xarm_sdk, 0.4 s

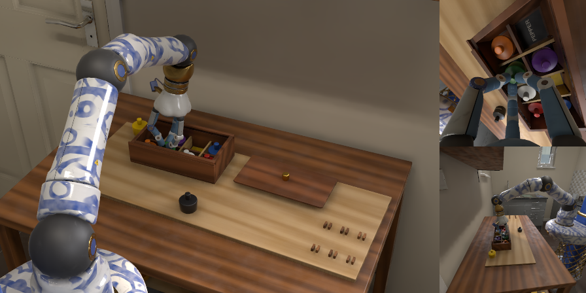R 608 117 79, -18 13 -97, 51 -84 -21, 8, tips 0 -12 146, 11 6 146, -10 5 146. Base. Camera -532 -594 1050, 72 36 -60, 43 -90 -2
arm.set_servo_cartesian([607.7, 117.4, 78.8, -168.0, 5.0, 32.3])
arm.set_gripper_position(50)
arm.move_thumb(0.0, -12.3, 146.0)
arm.move_index(11.0, 6.5, 146.1)
arm.move_middle(-10.2, 5.5, 146.1)
base.move(0.0, 0.0, 0.0)

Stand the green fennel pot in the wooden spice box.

arm.set_servo_cartesian([607.7, 117.7, 68.5, -168.1, 4.9, 32.3])
arm.set_gripper_position(0)
arm.move_thumb(0.0, -4.1, 141.9)
arm.move_index(1.9, 0.0, 140.5)
arm.move_middle(-1.0, -0.5, 140.9)
base.move(0.0, -0.1, 0.0)
